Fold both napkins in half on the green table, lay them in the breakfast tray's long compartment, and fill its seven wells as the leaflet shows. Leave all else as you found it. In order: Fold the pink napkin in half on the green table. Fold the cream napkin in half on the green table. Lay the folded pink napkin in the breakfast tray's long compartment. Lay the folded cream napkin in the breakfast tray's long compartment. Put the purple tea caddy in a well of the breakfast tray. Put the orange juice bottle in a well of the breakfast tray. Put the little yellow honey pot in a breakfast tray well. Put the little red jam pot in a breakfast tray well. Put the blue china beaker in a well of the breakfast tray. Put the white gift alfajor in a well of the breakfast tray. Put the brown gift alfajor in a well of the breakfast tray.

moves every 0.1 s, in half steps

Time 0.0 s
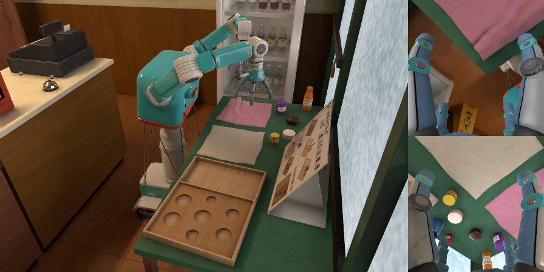C533 R548652561500600501523499597126t500427623i572500623m500572623r428500623e480612539 L544659654500600500476500403126t500573623i573500623m500427623r427500623e539618726

R499498501 L499498501
hold
Re499496499 Le501496501
R497498500e497490497 L497498500e501490501
Re497484497 Le501486501
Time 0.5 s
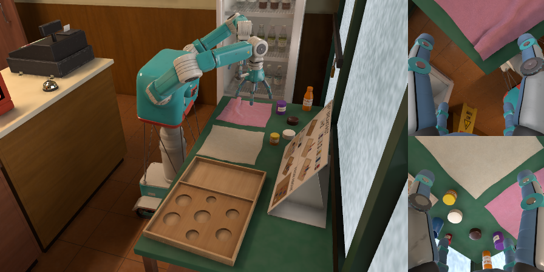C533 R548652561500600501523499597126t500427623i572500623m500572623r428500623e480611538 L544659654500600500476500403126t500573623i573500623m500427623r427500623e539617726

Re499480496 Le503484503
R500500500e499476496 L500500500e503480503
Re499472496 Le503476503
Re499472496 Le503476503
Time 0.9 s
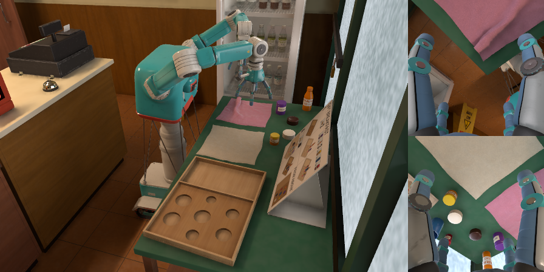C533 R548653561500600501523499597126t500427623i572500623m500572623r428500623e479606538 L545659654500600500476500403126t500573623i573500623m500427623r427500623e539613726

Re499470496 Le503474503
Re499472496 Le501474501
Re500472497 Le501476501
R497496500e500474497 Le503478500
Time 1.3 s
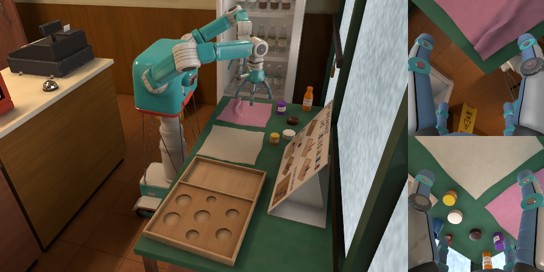C533 R548653561500600501523499597126t500427623i572500623m500572623r428500623e479600537 L545659654500600500476500403126t500573623i573500623m500427623r427500623e540607727

Re500476497 Le503480500
R499496501e500480497 L496496501e503482500
Re501484499 Le501486501
R499496501 L499496501
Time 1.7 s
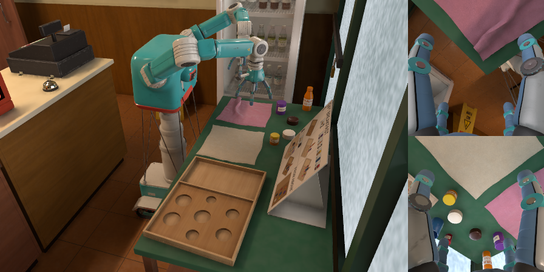C533 R549653561500600501523499597126t500427623i572500623m500572623r428500623e479595536 L544659654500600500476500403126t500573623i573500623m500427623r427500623e540603727

R497496500
hold
hold
hold
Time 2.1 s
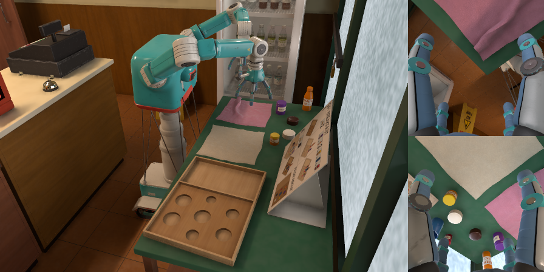C533 R548653561500600501523499597126t500427623i572500623m500572623r428500623e479595536 L544659654500600500476500403126t500573623i573500623m500427623r427500623e540603727

hold
R497496503t500501500i499500500m500499500r501500500 Lt500499500i499500500m500501500r501500500
R495502507500496500500t500509500i491500500m500491500r509500500 L497500500500496500500t500495500i495500500m500505500r505500500
R495510515500492500500t500512500i488500500m500488500r512500500 L494506500500492500500i495500500m500505500r505500500
R493522528500486500500t500511499i489500499m500489499r511500499 L489516499500486500500t500495500i495500500m500505500r505500500
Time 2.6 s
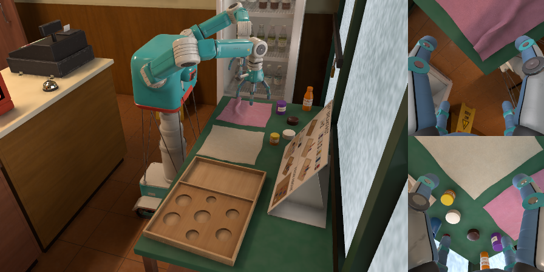C533 R548654562500600501521499598115t500436624i564500624m500564624r436500624e480595536 L544660654500600500478500402123t500569623i568500623m500432623r432500623e540603727

R489532542500480500500t500508499i490500499m500490499r510500499 L484526501500480500500t500496500i496500500m500504500r504500500
R486544553499474499500t500506500i489500500m500489500r511500500e512504505 L483534502500474500500t500497500i496500500m500504500r504500500
R483552561499470499500t500505500i488500500m500488500r512500500e519504509 L482538500499470499500t500498500i496500500m500504500r504500500
R481556566500468500500t500505500i488500500m500488500r512500500e525510513 L479540500500468500500t500497500i496500500m500504500r504500500
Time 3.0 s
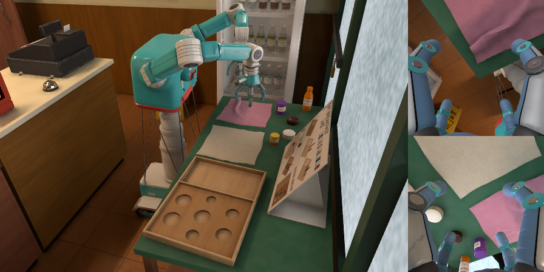C533 R545664573500600500503500600093t500445623i551500623m500551623r449500623e483596538 L541667654500600499497499400114t500564623i563500624m500437624r437500624e541604726

R482556567500466500500t500506500i488500500m500488500r512500500e528514516 L479542500500466500500t500497500i496500500m500504500r504500500
R484556566500466500500t500508500i488500500m500488500r512500500e532516520 L479544500501466499500t500497500i496500500m500504500r504500500
R482556567500466500500t500509500i489500500m500489500r511500500e534518523 L479542500501466499500t500497500i496500500m500504500r504500500
R482556567500466500500t500509500i495500500m500495500r505500500e537520526 L477542499500466500500t500497500i496500500m500504500r504500500
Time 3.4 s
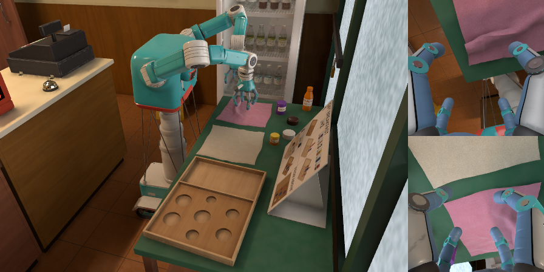C533 R542675586500600500480500598073t500452623i539500623m500539623r461500623e489600542 L537676654500600500519500402106t500561623i559500623m500441623r441500623e542606724

R484554566500468500500t500511500i495500500m500495500r505500500e537520529 L479540500499468499500t500497500i496500500m500504500r504500500
R487546557500472500500t500503500i498500500m500498500r502500500e534520529 L482536500500472500500t500497500i496500500m500504500r504500500
R488538546500476500500t500509499i484500496m500484496r516500496e527518524 L484528501500476500500t500497500i496500500m500504500r504500500
R491526532501484499500t500503500i499500500m500499500r501500500e518512516 L489518499500484500500t500496500i496500500m500504500r504500500
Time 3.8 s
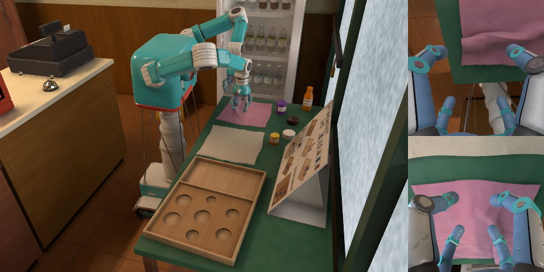C533 R539687600500600499457500590055t500463623i531500623m500531623r469500623e497604548 L533686654500600500542500409097t500556623i554500623m500446623r446500623e543609722

R493516519501492499500t500505500 L493510501500490500500t500496500i496500500m500504500r504500500
R495504510500496500500 Lt500496500i496500500m500504500r504500500
L497500500t500497500i495500500m500505500r505500500
Lt500497500i495500500m500505500r505500500
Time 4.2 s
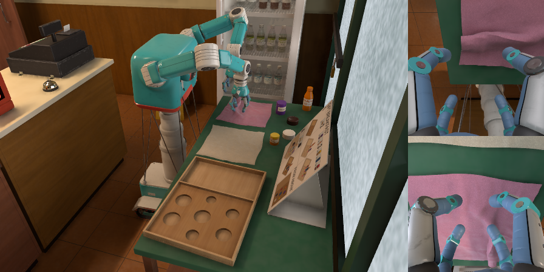C533 R538690603500600500453500588051t500467623i532500623m500532623r468500623e498605550 L532687654500600500546500411087t500552623i549500623m500451623r451500623e543609721

Lt500497500i495500500m500505500r505500500
Lt500496500i495500500m500505500r505500500
L499496501i495500500m500505500r505500500
L499494501t500496500i495500500m500505500r505500500
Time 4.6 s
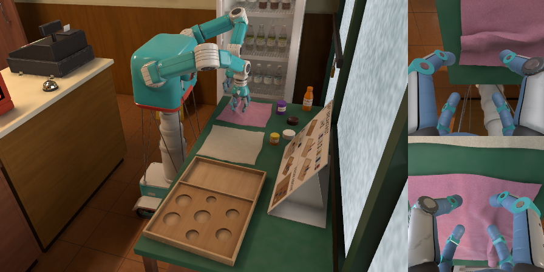C533 R538690602500600500453500588051t500468623i532500623m500532623r468500623e498605550 L532687654500600500546500411077t500547623i543500623m500457623r457500623e543609721

R497494500 L497492503t500496500i495500500m500505500r505500500
Lt500495500i495500500m500505500r505500500
L497496500t500495500i495500500m500505500r505500500
Lt500495500i495500500m500505500r505500500
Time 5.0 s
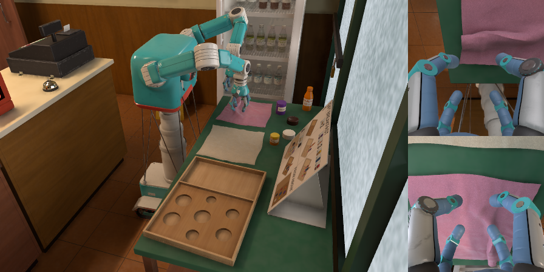C533 R538689602500600500453500588051t500468623i532500623m500532623r468500623e498605550 L532687654500600500546500411065t500541623i537500623m500463623r463500623e543609722

Lt500495500i495500500m500505500r505500500
Lt500495500i494500500m500506500r506500500
Lt500495500i494500500m500506500r506500500
Lt500495500i494500500m500506500r506500500
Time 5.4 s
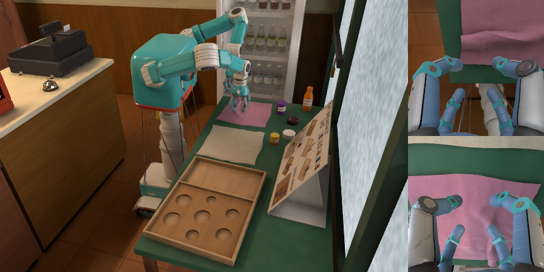C533 R538689602500600500453500588051t500468623i532500623m500532623r468500623e498605550 L532687654500600500546500411053t500535623i531500623m500469623r469500623e543609722

Lt500494500i494500500m500506500r506500500
Lt500494500i494500500m500506500r506500500
Lt500494500i494500500m500506500r506500500
Lt500494500i494500500m500506500r506500500
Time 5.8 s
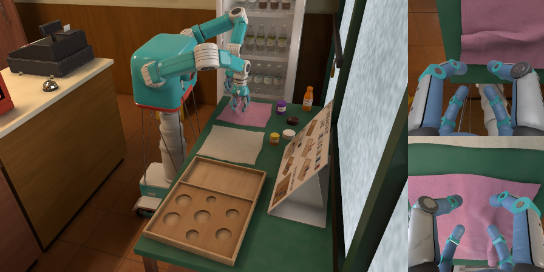C533 R538689602500600500453500588051t500468623i532500623m500532623r468500623e498605550 L532687654500600500546500411038t500528623i524500623m500476624r476500623e543609722

Lt500494500i494500500m500506500r506500500
Lt500494500i494500500m500506500r506500500
Lt500494500i494500500m500506500r506500500
Lt500494500i494500500m500506500r506500500
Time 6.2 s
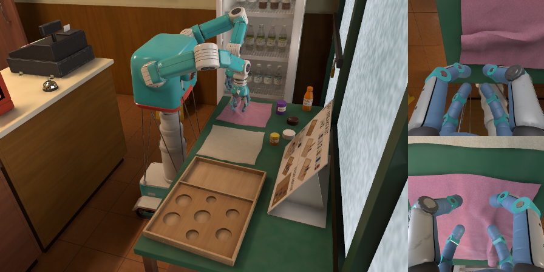C533 R538689602500600500453500588051t500468623i532500623m500532623r468500623e498605550 L532687654500600500546500411024t500520623i517500624m500483624r483500624e543609722

Lt500494500i494500500m500506500r506500500
Lt500494499i494500499m500506499r506500499
Lt500494499i494500499m500506499r506500499
Lt500495500i494500500m500506500r506500500
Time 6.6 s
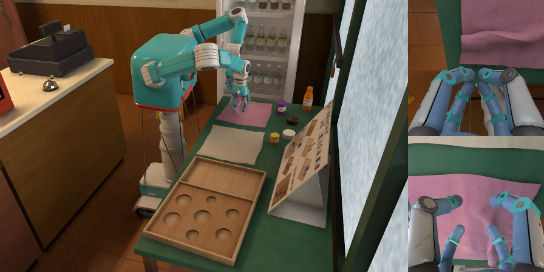C533 R538689602500600500453500588051t500468623i532500623m500532623r468500623e498605550 L532687654500600500546500411010t500513623i511500623m500489623r489500623e543609722

Lt500496500i495500500m500505500r505500500
Lt500496500i495500500m500505500r505500500
Lt500495500i494500499m500506499r506500499
L499502501t500495500i495500499r505500499
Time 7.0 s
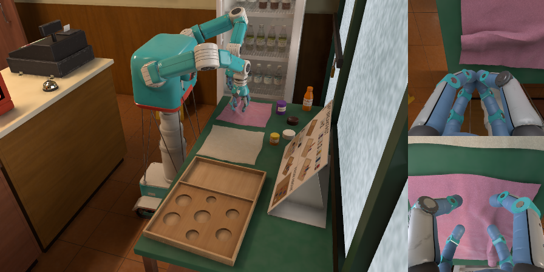C533 R538689602500600500453500588051t500468623i532500623m500532623r468500623e498605550 L532687654500600500546500411004t500509623i507500624m500492625r493500624e543609722

L499512501t500495500
L497528500t500497498i495500497m500506497r505500497
L499544499t500495497i490500495m500510495r510500495
L500554500t500495497
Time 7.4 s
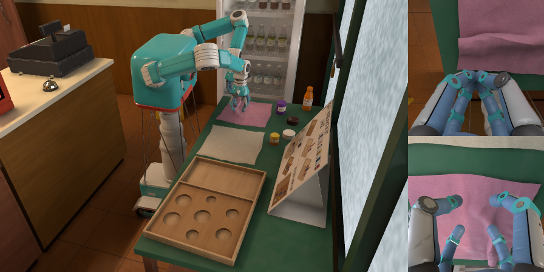C533 R538689602500600500453500588051t500468623i532500623m500532623r468500623e498605550 L532695654500600500546500411002t500508624i506500624m500493625r494500624e544612720

L500554500
L499546501i491500496r509500496
L499534501
L499522501
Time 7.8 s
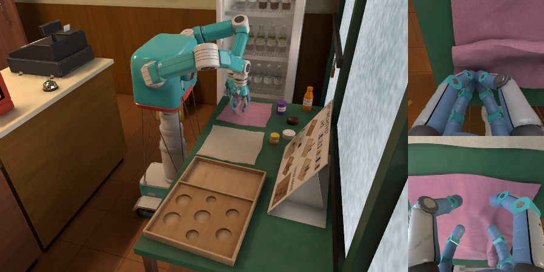C533 R538689602500600500453500588051t500468623i532500623m500532623r468500623e498605550 L532704654500600500546500411002t500508624i506500625m500493625r494500625e546619718

L499512501
L499504499i492500495r508500495
L499500499t500492496i488500493m500513493r512500493
Lt500479487i470500477m500531477r530500477
Lt500470474i459500457m500542456r541500457
Lt500468471i458500451m500543450r542500451
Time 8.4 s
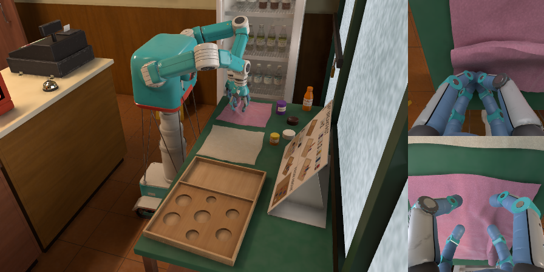C533 R538689602500600500453500588051t500468623i532500623m500532623r468500623e498605550 L532706654500600500546500411000t500505623i504500624m500495624r495500624e546620718

Lt500469471
Lt500470472
L496500501
L491500502m500542451
L484500503
L474500507
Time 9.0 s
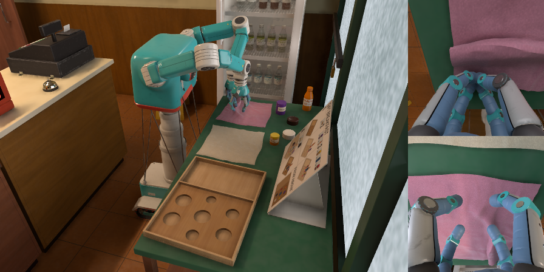C533 R538689602500600500453500588051t500468623i532500623m500532623r468500623e498605550 L532706654500600500546500411000t500505622i505500624m500495624r495500624e546620718

L471500510
L475500509500500500500
L484500506
L490500504
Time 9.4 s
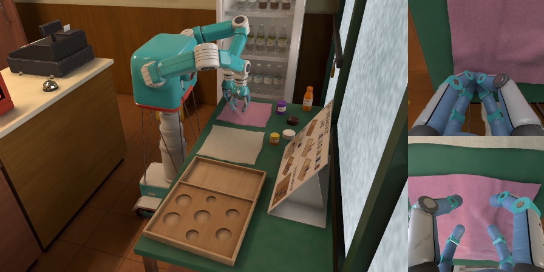C533 R538689602500600500453500588051t500468623i532500623m500532623r468500623e498605550 L527706655500600500546500411000t500505622i505500624m500495624r495500624e546620718

hold
hold
L499488501
L499478501
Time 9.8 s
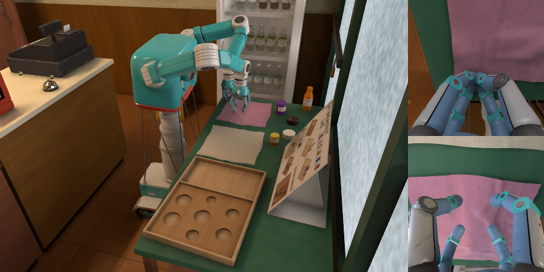C533 R538689602500600500453500588051t500468623i532500623m500532623r468500623e498605550 L527704656500600500546500411000t500505622i505500624m500495624r495500624e546619718

L513468496
L529462490t500471474i459500453m500542453r541500453
L540462488t500482484i470500470m500531470r530500470
L542466487t500507497i496500491m500504491r504500491
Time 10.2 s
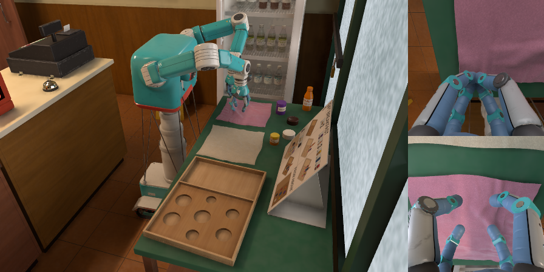C533 R538689602500600500453500588051t500468623i532500623m500532623r468500623e498605550 L532698654500600500546500411000t500506622i505500623m500494624r495500623e546616719

L542472487t500525500i526500499m500475499r474500499
L542478487i529500501m500472500r471500501
L540484488t500520502m500476502
L540486488t500509501i513500501r487500501
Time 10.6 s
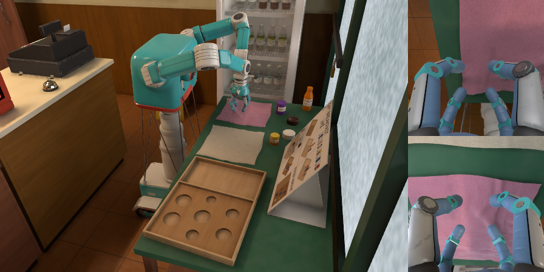C533 R538689602500600500453500588051t500468623i532500623m500532623r468500623e498605550 L543693651500600500546500411048t500531622i531500623m500469623r469500623e545616719

L540484485500500500500
L539484486m500499500
L532486490t500499500i500500501r500500501
L523490493t500499500i499500500r501500500
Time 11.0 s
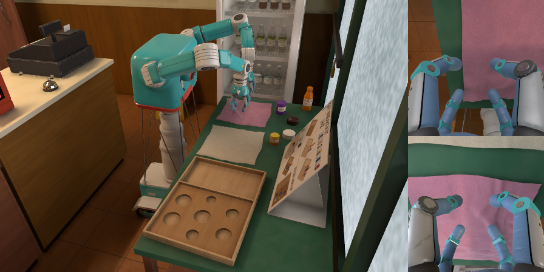C533 R538689602500600500453500588051t500468623i532500623m500532623r468500623e498605550 L551691648500600500546500411053t500533623i533500623m500467623r467500623e546617718

L513494496i499500500r501500500
hold
hold
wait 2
R499500501 L497498500
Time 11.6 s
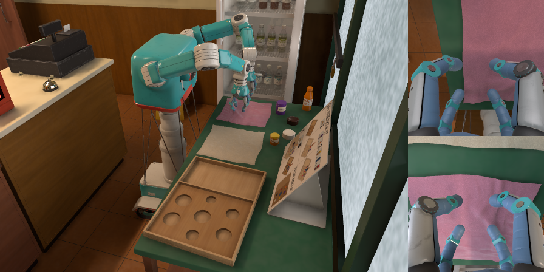C533 R538689602500600500453500588051t500468623i532500623m500532623r468500623e498605550 L552691648500600500546500411052t500532623i533500623m500467623r467500623e546617717

R497506500500500497500 L496504498500500497500
R499516499499500493500 L497514497499500496500
R497532497496500490500 L495528494496500490500
R496544498496500487500 L493540493495500486500
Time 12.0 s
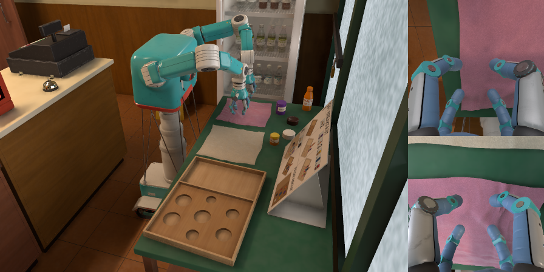C533 R538695602506600498453504588051t500468623i532500623m500532623r468500623e499606550 L551695647505600498546496411052t500532623i533500623m500467623r467500623e546618717

R496546498498500489500 L493542493496500487500
R496542498498500491500 L495540494498500491500
R499534499 L497532497
R500522500 L499524501
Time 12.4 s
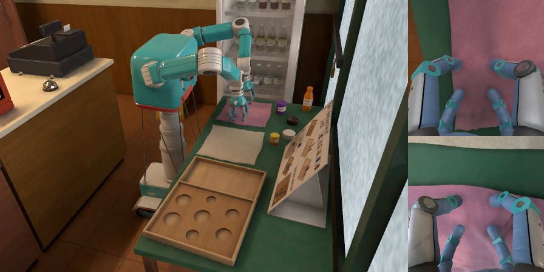C533 R538703602511599497454508588051t500468623i532500623m500532623r468500623e501610551 L551703646510599497546493412052t500532623i533500623m500467623r467500623e547622714

R500512500 L500512500
R499506501 L499504499
R499502501 L499500501
L499502501
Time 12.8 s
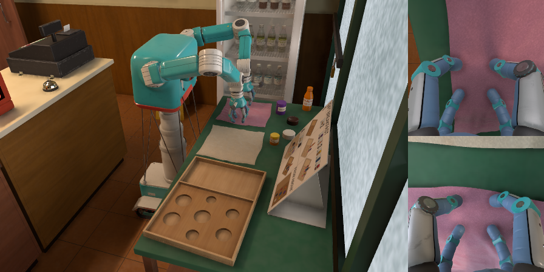C533 R538705602511599497454508588051t500468623i532500623m500532623r468500623e502611551 L551705646510599497546492412052t500532623i533500623m500467623r468500623e547623714

R500502500
Lr499500500
Lm500500501
hold
L500502500r499500501
R504500499m500501500 L506502497500498497500m500500501
R512502495500502497500 L513502496
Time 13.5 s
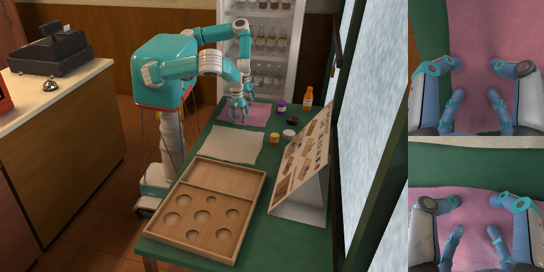C533 R538705602510599497453508588051t500468623i533500623m500532623r468500623e502611551 L551705645511599497547493412053t500532623i533500623m500466623r467500623e547623714

R516502494 L517502495
R517500492 L517502495m500502500
R519500494 L520502495
R517502492500500503500 L517502495500500500500m500503500r501500500
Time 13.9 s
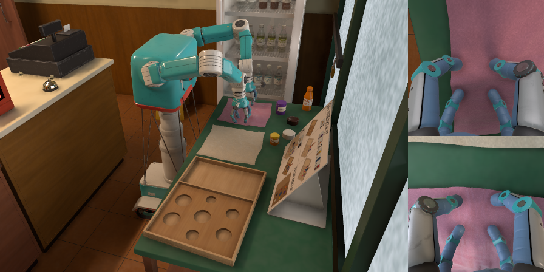C533 R541705601511599497454508589052t500468623i534500623m500533623r468500623e502612551 L554705644511599497547492412053t500532623i533500623m500466624r466500623e547624713

R512504495502500511500 L513504496504500510500
R507504496506500519500 L507504499507500520500r502500500
R503502497506500516500i498500500m500499500 L504504499505500514500r503500500
R501502499i497500500 L503502500501500504500
